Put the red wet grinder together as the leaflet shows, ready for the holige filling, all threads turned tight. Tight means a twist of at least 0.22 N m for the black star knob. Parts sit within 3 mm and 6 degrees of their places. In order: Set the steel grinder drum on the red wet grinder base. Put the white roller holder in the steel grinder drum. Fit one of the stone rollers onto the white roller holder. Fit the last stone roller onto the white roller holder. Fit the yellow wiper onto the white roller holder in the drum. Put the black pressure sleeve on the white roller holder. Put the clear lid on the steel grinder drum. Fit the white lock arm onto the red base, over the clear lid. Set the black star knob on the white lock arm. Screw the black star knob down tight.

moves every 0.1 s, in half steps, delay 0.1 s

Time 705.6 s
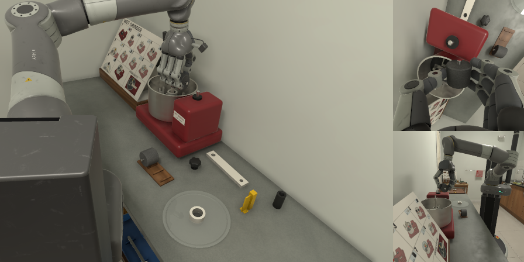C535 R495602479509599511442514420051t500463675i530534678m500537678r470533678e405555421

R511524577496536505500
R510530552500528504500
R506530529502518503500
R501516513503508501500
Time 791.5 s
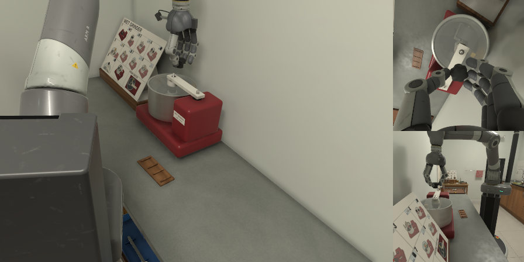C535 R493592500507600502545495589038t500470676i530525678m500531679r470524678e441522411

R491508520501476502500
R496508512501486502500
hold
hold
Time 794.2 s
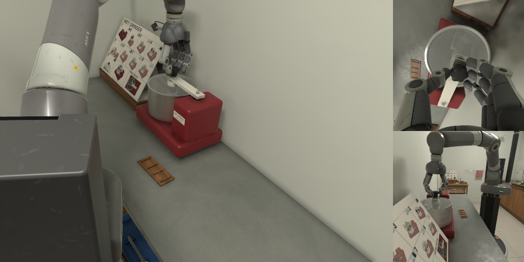C535 R488604505505600501572496569038t500469676i530525678m500530678r470524678e438529417

R501502502501612502500e484538524
R501502502501610502500
R501500502501612502500
R501502502501612502500
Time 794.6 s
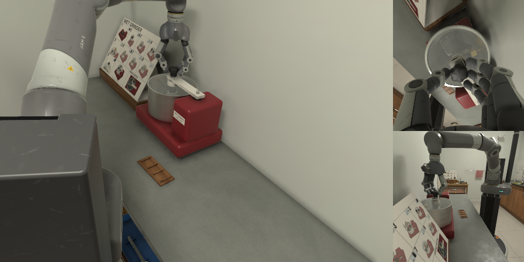C535 R488604505503600498599497490038t500469676i530525678m500530678r470524678e435537422

R501502502501610502500
R501500502501612502500e492534519
R502500499501612502500
R502500499502610499500
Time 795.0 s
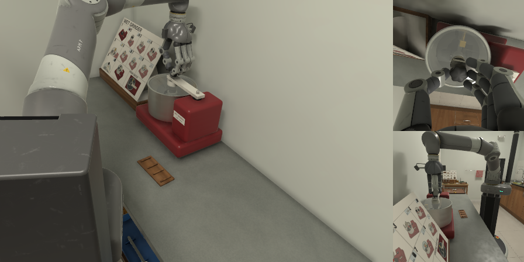C535 R488604505500600497557498418038t500469676i530525678m500530678r470524678e433544425

R502500499502610499500
R502500499502612499500e488538514
R502500499502612499500
R502500499502610499500
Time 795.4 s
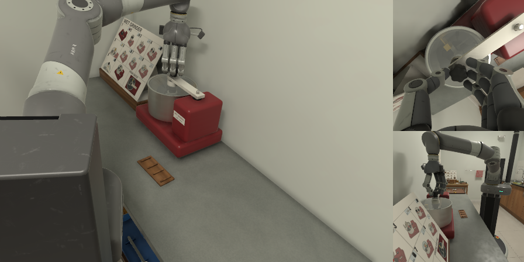C535 R488604505499600499475499403038t500469676i530525678m500530678r470524678e430552428

R502500499500610500500
R502500499499610498500e495544515
R502500499501604497500
R500500500502564499500m500494499
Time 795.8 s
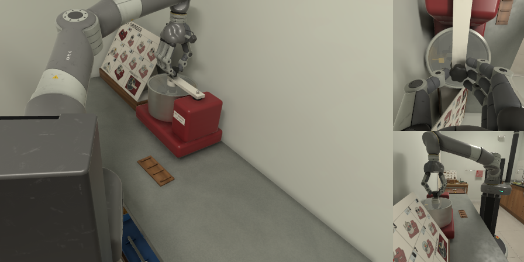C535 R488604505500600500411500454038t500469676i530525678m500530678r470524678e428561431

hold
R502500499
Rt500505499
hold
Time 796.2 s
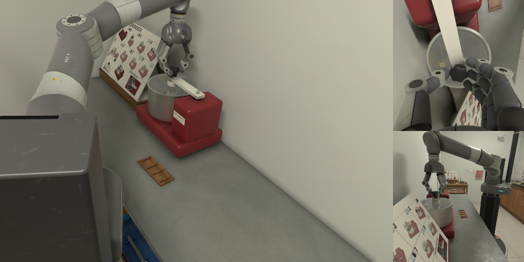C535 R488604505500600500408500462038t500469676i530525678m500530678r470524678e428561431

hold
R501500497i500501500
Rt500504499m500494499r500501500
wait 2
R501500497500498500500t500502499m500497499
R501500497499492498500t500501500m500499500r500499500
R502500499499478498500t500499500i500501500m500502500r500501500
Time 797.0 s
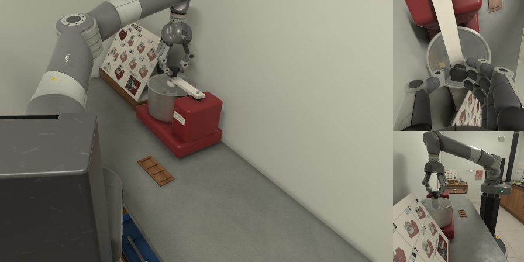C535 R488604505500600500409500459039t500468676i530526678m500531678r470525678e428561431

R500500500500462500500t500497500i500503500m500503500r500503500
R499500498500432500500t500496500i500505500m500504500r500505500
R499500498500402500500t500495500i500507500m500504500r500508500e501466490
R498500501500390500500t500497499m500502499
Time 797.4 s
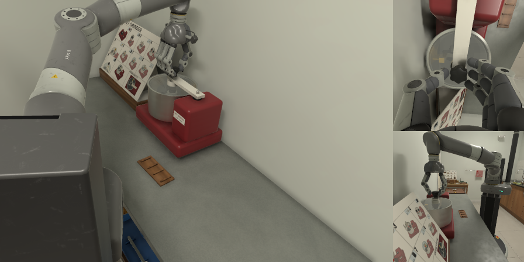C535 R488605505500600500440500420047t500465676i530530678m500535678r470529678e428556429

R500500500500388500500m500499499
R500498500500388500500m500499500
R499498498500388500500i500501500e508464486
R500498500500388500500
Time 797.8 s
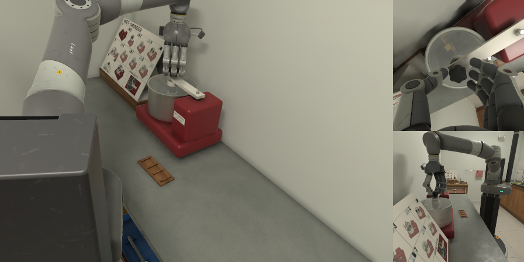C535 R488605505500600500523500403048t500463676i530533678m500535678r470533678e430546426

R500500500500388500500t500501500
R500498500502388499500
R500498500502390499500
R500500500500390500500e516474488
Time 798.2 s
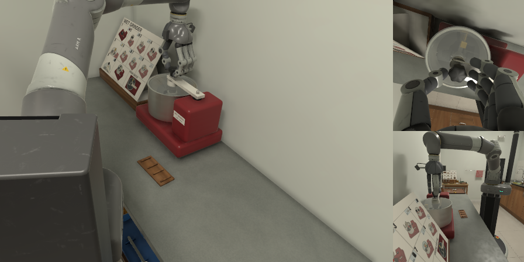C535 R488604505500600500589500455048t500464676i530534678m500535678r470534678e434538422

R502500499500388500500
R500500500500390500500
R499498498500394500500
R500498500500394500500
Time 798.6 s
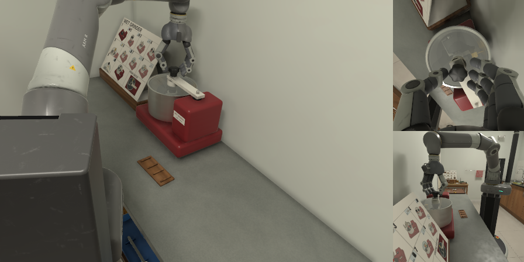C535 R488605505500600500593500538047t500464676i530534678m500535678r470534678e438532420

R500500500500394500500e520484490
R500500500500394500500
R500500500500394500500
R500498500500394500500
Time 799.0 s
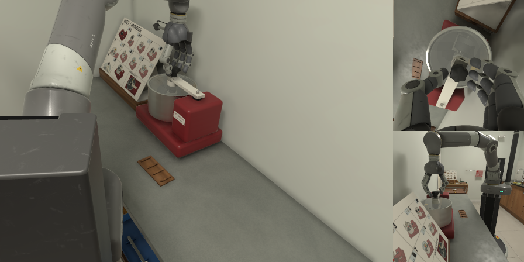C535 R488605505500600500534500594047t500464676i530534678m500535678r470534678e444528417

R500500500500394500500
R498500501500394500500
R498500501500394500500e519492493
R500500500500394500500
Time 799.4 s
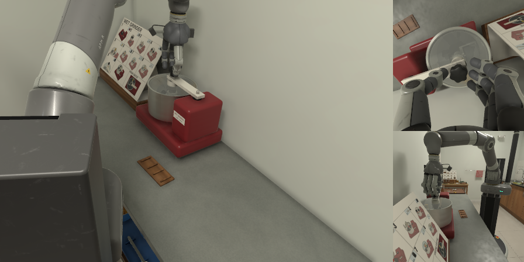C535 R488605505500600500454500589047t500464676i530534678m500535678r470534678e449526415

R500500500500394500500
R499498498500394500500
R499500498500396500500
R499500498500398500500
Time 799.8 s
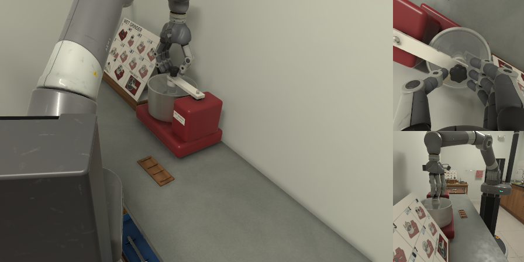C535 R488605505500600500404500527047t500464676i530534678m500535678r470534678e454524413

R500500500500398500500
R500500500500406500500e514498496
R500500500500444500500
R500500500500482500500
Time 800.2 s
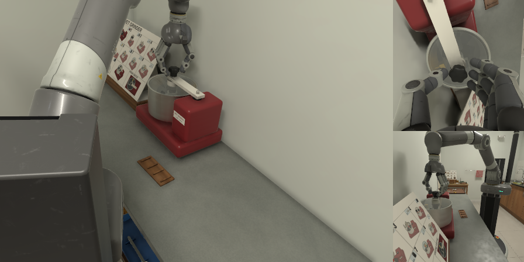C535 R488605505500600500406500466047t500464676i530534678m500535678r470534678e457523412

R502500499500498500500
hold
Rt500504500i500496500m500496500r500497500
R498500501500504500500m500495500r500496500
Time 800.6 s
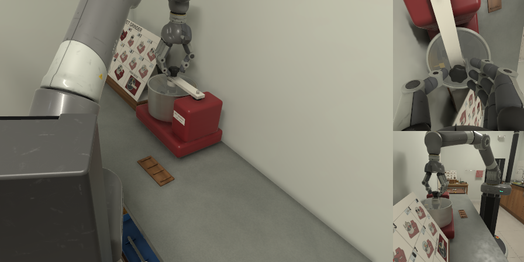C535 R488605505500600500407500463046t500464676i530533678m500534678r470533678e458523412

R498500501500510500500t500504500i500496500m500495500
R500500500500520500500t500501500i500496500m500495500r500496500
R499500498500536500500i500501500m500499500r500501500
R499500498500564500500t500511497i500496499m500494498r500496499
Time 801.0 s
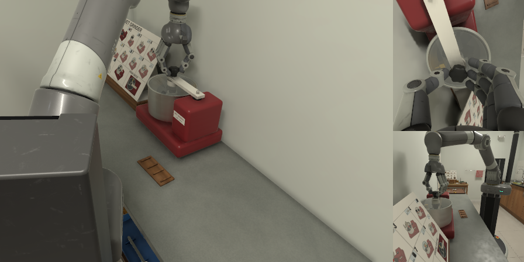C535 R488605505500600500402500479040t500467676i530529678m500530678r470529678e457523412

R500500500500590500500t500523492i500490497m500489496r500490497
R499500503500602500500t500530489i500485496m500484495r500486496
R498500501500604500500t500526490i500489497m500483495
R497498502500604500500t500523492i500493499m500479495r500493499e471510510
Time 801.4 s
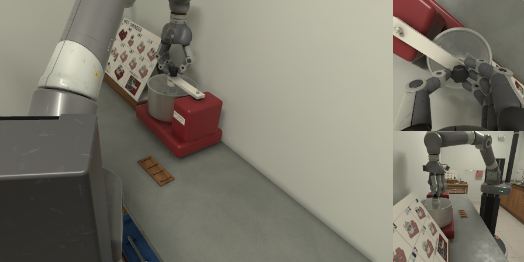C535 R489605505500600500409500542036t500473674i530518675m500533678r470519675e454524413

R496498505500602500500t500518494i500499500m500482496r500499500
R497498507500602500500t500512497i500503502m500484498r500503502
R499498505499604498500t500508498i500506502m500487498r500506502
R500500504499604498500t500505498i500507502m500489498r500507502
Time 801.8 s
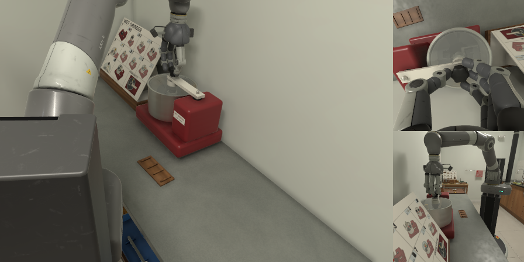C535 R488604505499600500477500597037t500472675i530518676m500532679r470518675e447526415

R502500503500606500500t500503499i500507502m500491498r500506502
R504500502500608500500t500502499i500506501m500493498r500505501
R503500501499608498500t500504499i500503501m500491498r500503501e472520515
R503502501499608498500t500508498i500499500m500491498r500501500
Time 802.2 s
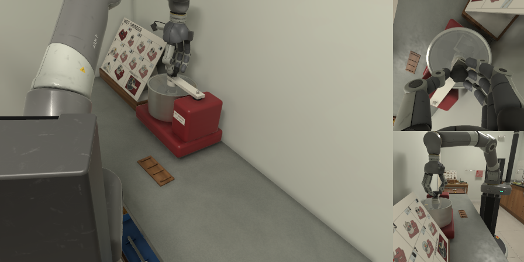C535 R488605505500600500556500583038t500469676i530525677m500531678r470525677e442530418

R502502499500610500500t500512497i500497500m500489498r500497500
R503500498500610500500t500513496i500496499m500489497r500497499
R503500498500608500500m500488497r500497499e475526513
R503502498500608500500t500509498i500499500m500490498r500499500
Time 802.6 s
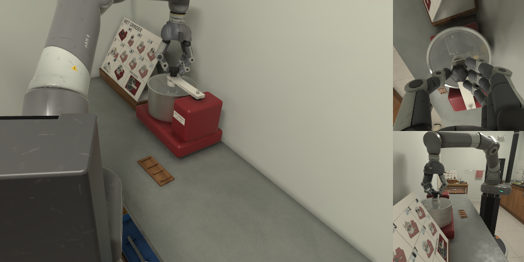C535 R488605505500600500597500523037t500470676i530522677m500531678r470522677e438533420

R503500498500608500500t500508498i500501500m500491498r500501500
R503500498498608501500t500507498
R502502496498608501500t500507498i500502500
R502502496500610500500e479534515
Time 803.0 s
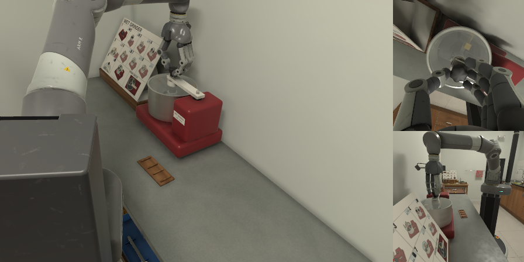C535 R488605505499600500576501435037t500470676i530522677m500531678r470523676e433540423

R502500496499610498500
R501500497498612501500t500509497m500491498
R502502496498614501500t500511497i500499500m500490498r500499500
R502502496500614500500e487544517
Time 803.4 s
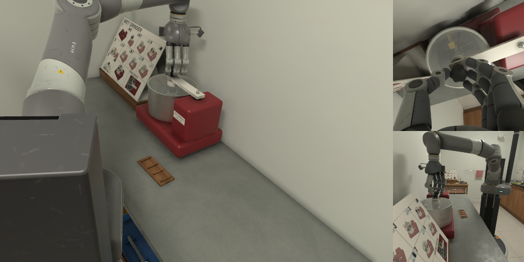C535 R488605505500600500500500400037t500469676i530523677m500530678r470523676e430548427

R501502497500614500500
R501502497498614501500i500499500
R501500497498614501500
R501502497500614500500t500510497r500501500e499546514
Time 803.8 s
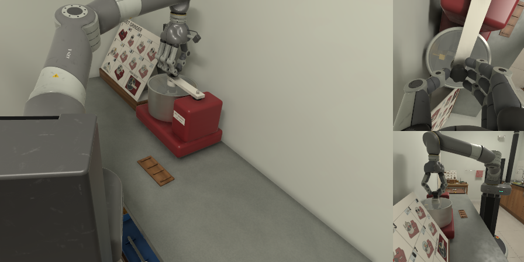C535 R488605505500600500430500429037t500470676i530522677m500530679r470522676e428556429

R501502497500584500500t500509498i500501501m500491498
R501500497500536500500t500508498i500501500m500492498r500501501
Rt500507498i500501500
Rr500501501
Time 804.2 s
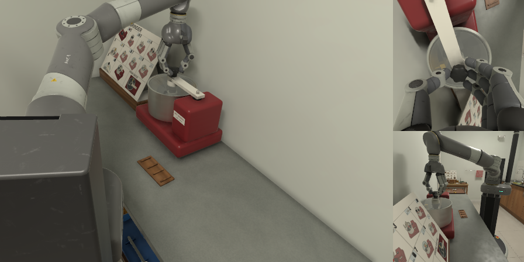C535 R488605505500600500404500470037t500470676i530523677m500531679r470523677e428562431

Rt500506498i500501500
R499502498500496500500t500503499m500496499
R499502498500494500500t500501500i500499500m500501500
R500500500500484500500t500499500i500501500m500502500r500501500
R500500500500472500500t500498500i500503500m500503500r500503500
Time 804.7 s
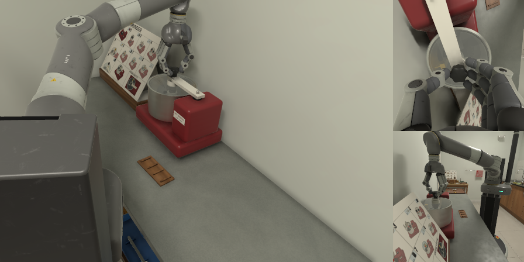C535 R488605505500600500406500467039t500469676i530523677m500531679r470524678e428562431

R500500500500444500500t500496500i500505500m500504500r500505500
R499500498500410500500t500494500i500508501m500504500r500508500
R499500498500392500500i500507501m500501500e501462490
R500498500500388500500t500498500i500506501r500505501
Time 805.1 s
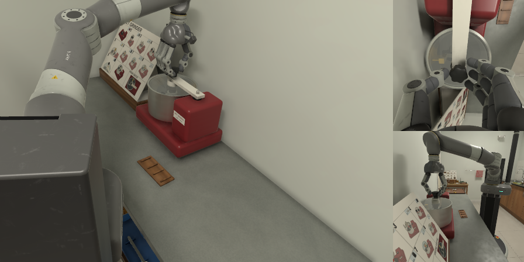C535 R488605505500600500436500423048t500464676i530529677m500536679r470530678e428555429

R500500500500386500500m500499499r500503500
R500498500500386500500m500499499
R500498500502386499500r500501500e508464486
R500498500502386499500i500501500
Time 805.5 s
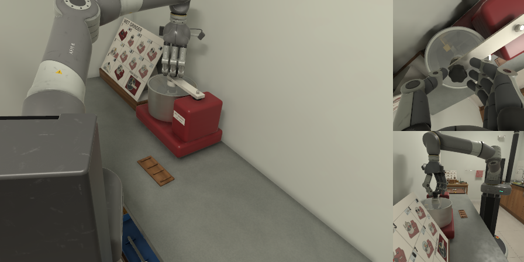C535 R488605505499600500519500402048t500463676i530533678m500534678r470534678e430546426

R499500498500388500500
R502498499500390500500
R500500500500392500500
R500500500500394500500e514476489
